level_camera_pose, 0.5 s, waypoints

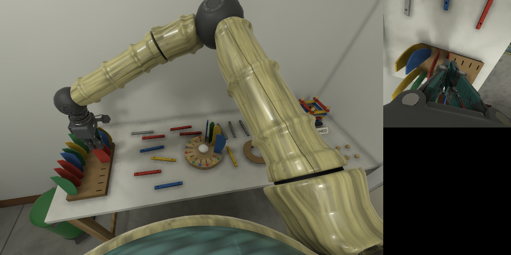R -388 565 436, -8 100 4, 16 5 -99, 2. Base. Camera 729, 0 73 69, 100 0 0
R403641359492600504516505401002 B500500500

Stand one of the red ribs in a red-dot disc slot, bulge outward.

R403635359491600503517504402000 B500500499
